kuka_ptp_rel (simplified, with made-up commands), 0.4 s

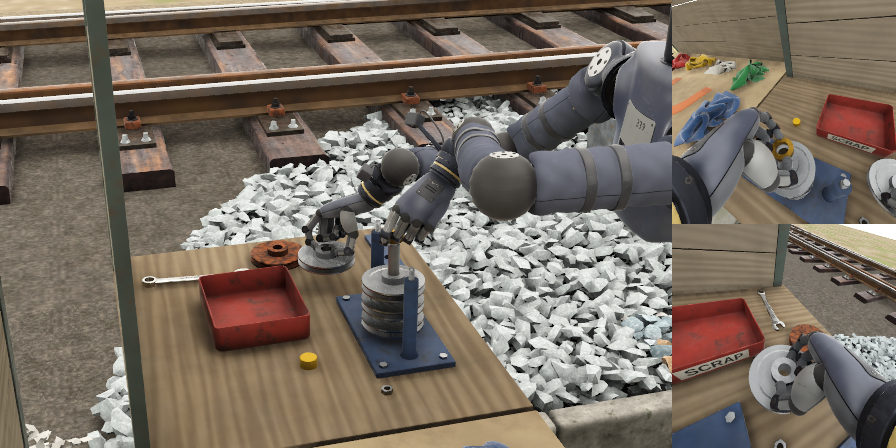R joints 33 37 -41 101 18 -70 85, 618 -205 63, 25 36 -90, 82 -57 0, 20, tips 17 23 108, 17 74 108, 6 44 65, -10 41 58, -21 40 53. L joints 90 10 -98 107 50 -106 159, 518 -14 185, 36 -25 -90, -56 -83 0, 18, tips 17 -24 107, 17 -68 109, 6 -45 63, -10 -43 56, -22 -42 51. Torso joints 718. Base. Camera 714 1505 929, -6 -90 -42, -100 7 -1

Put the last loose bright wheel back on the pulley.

R: PTP_REL {A1 0.34, A2 0.15, A3 0.32, A4 0.83, A5 0.39, A6 -1.02, A7 -0.14}
R: GRIP(5.9)
R: SET_middle({middle_x 0.0, middle_y 1.0, middle_z -1.5})
R: SET_ring({ring_x -0.4, ring_y 1.0, ring_z -0.8})
R: SET_little({little_x -0.3, little_y 0.8, little_z -1.8})
L: PTP_REL {A1 0.01, A2 0.06, A3 0.02, A4 0.18, A5 0.00, A6 -0.08, A7 0.10}
L: GRIP(2.8)
